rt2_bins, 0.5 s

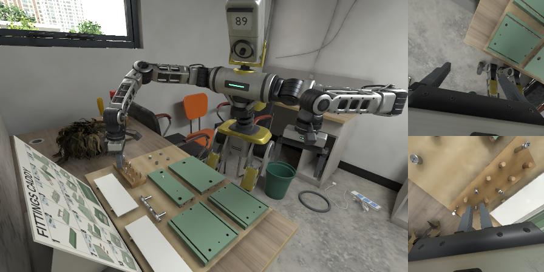R 532 -291 46, 0 0 -100, 70 71 0, 17. L 330 330 190, 0 0 -100, 0 -100 0, 110. Base. Camera 949 366 533, -77 -47 -43, -55 83 6

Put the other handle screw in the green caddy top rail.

0 128 128 132 128 130 128 255 128 128 128 128 128 128 0 128 128 128
